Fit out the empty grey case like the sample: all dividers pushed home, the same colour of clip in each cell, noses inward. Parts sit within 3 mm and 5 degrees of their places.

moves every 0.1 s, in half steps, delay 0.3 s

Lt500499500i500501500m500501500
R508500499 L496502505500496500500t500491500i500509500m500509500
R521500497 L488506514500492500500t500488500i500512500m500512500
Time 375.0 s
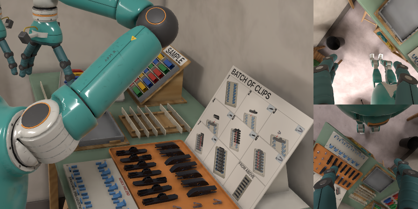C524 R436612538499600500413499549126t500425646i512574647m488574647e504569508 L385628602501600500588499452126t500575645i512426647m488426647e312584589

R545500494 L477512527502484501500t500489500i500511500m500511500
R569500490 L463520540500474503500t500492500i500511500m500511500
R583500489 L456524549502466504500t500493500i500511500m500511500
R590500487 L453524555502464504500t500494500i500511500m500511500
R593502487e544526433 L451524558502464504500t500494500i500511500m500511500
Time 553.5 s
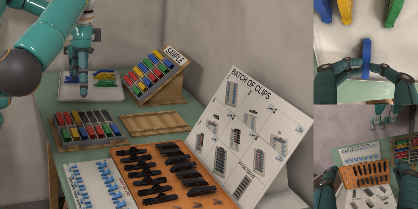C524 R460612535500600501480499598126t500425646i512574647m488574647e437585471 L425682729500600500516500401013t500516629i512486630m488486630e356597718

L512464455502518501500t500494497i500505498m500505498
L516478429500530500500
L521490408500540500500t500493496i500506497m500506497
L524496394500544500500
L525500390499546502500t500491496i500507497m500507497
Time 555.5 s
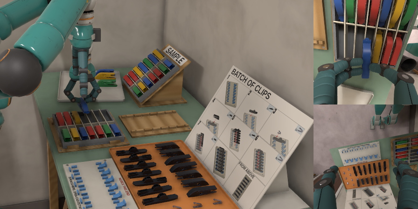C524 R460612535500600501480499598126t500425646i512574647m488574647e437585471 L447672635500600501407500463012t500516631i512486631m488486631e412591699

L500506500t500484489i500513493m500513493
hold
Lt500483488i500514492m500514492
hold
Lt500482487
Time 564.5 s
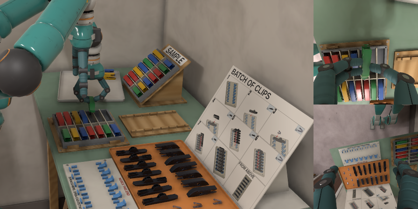C524 R460612535500600501480499598126t500425646i512574647m488574647e437585471 L454671638501600501597499524013t500516630i512486631m488486631e414586695

L502502501498500499500
hold
L500500500t500481486
hold
L500502500
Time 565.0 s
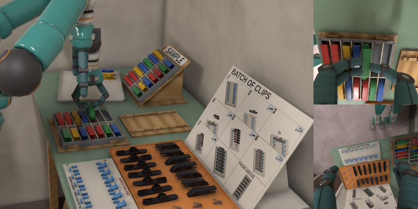C524 R460612535500600501480499598126t500425646i512574647m488574647e437585471 L454674634500600500595500533013t500516630i512486631m488486631e417587692

L500506500500498500500e504496493
L500510500
L501512498
L500518500
L500518500
L500518500
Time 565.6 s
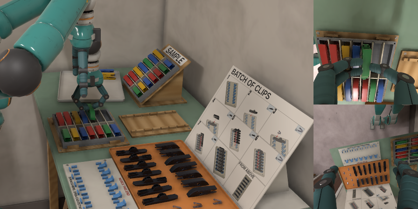C524 R460612535500600501480499598126t500425646i512574647m488574647e437585471 L454676633501600500594499533013t500516630i512486631m488486631e417587692

L497518500t500480484i500512495m500512495
Lt500479482i500510497m500510497
Li500507500m500507500
hold
Lt500478479i500505501m500505501
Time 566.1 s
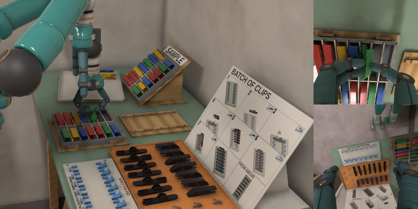C524 R460612535500600501480499598126t500425646i512574647m488574647e437585471 L455679634501600500594499534010t500518633i512491626m488491626e419588692

hold
L496500499
L496494499
L496488499t500478478i500505501m500505501
L496482499
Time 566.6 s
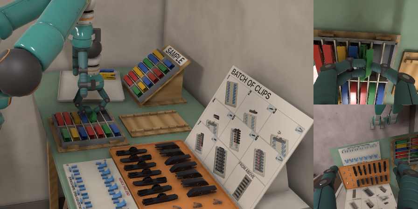C524 R460612535500600501480499598126t500425646i512574647m488574647e437585471 L455679634501600500594499534010t500518633i512491627m488491627e419589692

L497484500i500510496m500510496
L500486500t500482484i500515492m500515492
Lt500490494i500519487m500519487
Lt500498508i500513492m500513492
Lt500499509i500508497m500508497
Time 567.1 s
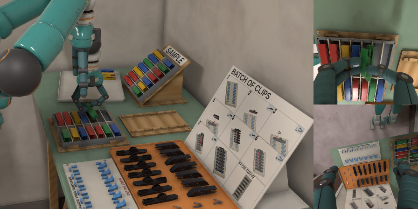C524 R460612535500600501480499598126t500425646i512574647m488574647e437585471 L454675633501600500594500533000t500503617i512488632m488488632e417587692

Lt500498508
Lt500497504i500509495m500509495
Lt500496503i500510494m500510494
Lt500498502i500509494m500509494
L502498501t500508507i500499498m500499498
L504496501500500503500t500521508i500488501m500488501
L506496502498500506500t500527511i500475502m500475502
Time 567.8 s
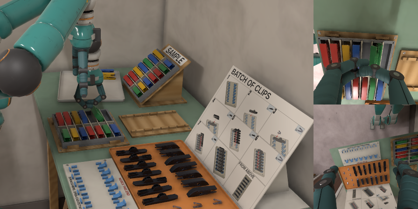C524 R460612535500600501480499598126t500425646i512574647m488574647e437585471 L454674633501600500594499533000t500496619i512499629m488499629e417587692

L509498502497500510500t500528511
L515500505495500515500t500518505i500483501m500483501
L516500506494502516500
L516502506494502516500
L515502505495500515500
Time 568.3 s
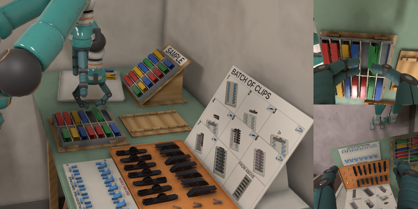C524 R460612535500600501480499598126t500425646i512574647m488574647e437585471 L455674634495600498594505534027t500522629i512478631m488478631e418587692

L512502502495500512500
L509500502496500507500
L506500502499500504500
hold
hold
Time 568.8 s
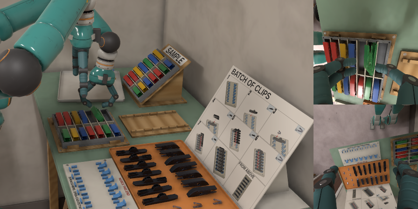C524 R460612535500600501480499598126t500425646i512574647m488574647e437585471 L459674635482598493593519532038t500528630i512473631m488473631e421591690

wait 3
L500504500
L500506500
L500508500
L502510501
L502510501
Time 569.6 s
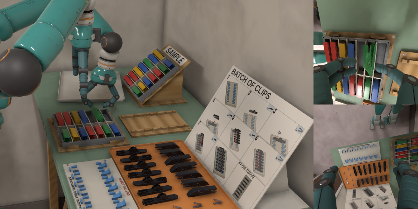C524 R460612535500600501480499598126t500425646i512574647m488574647e437585471 L459674635481598493592521532038t500528630i512473631m488473631e422592690

L502510501
L500510500
L500510500
L500510500
L502510501
